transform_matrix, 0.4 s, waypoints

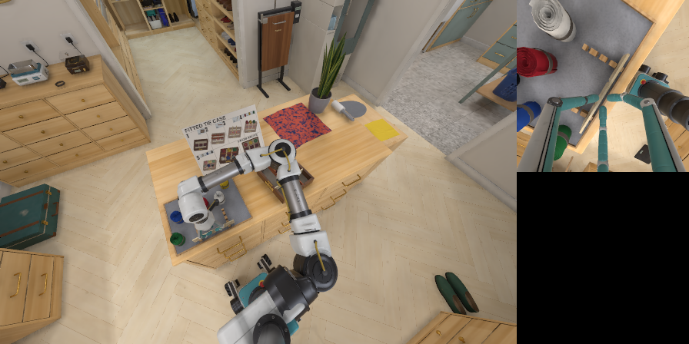R 414 21 70, 0 0 -100, -99 11 0, 18, tips 0 -15 199, 13 8 200, -13 8 199. Camera 126 -43 921, 43 -29 -85, -56 -83 0
matrix: -0.114 -0.993 0.003 0.414 -0.993 0.114 -0.001 0.021 0.000 -0.003 -1.000 0.070; gripper: 0.018; thumb: 0.000 -0.015 0.199; index: 0.013 0.008 0.200; middle: -0.013 0.008 0.199

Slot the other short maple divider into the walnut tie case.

matrix: -0.114 -0.993 0.003 0.413 -0.993 0.114 0.000 0.021 -0.001 -0.003 -1.000 0.054; thumb: 0.000 -0.014 0.199; index: 0.012 0.007 0.200; middle: -0.012 0.007 0.199
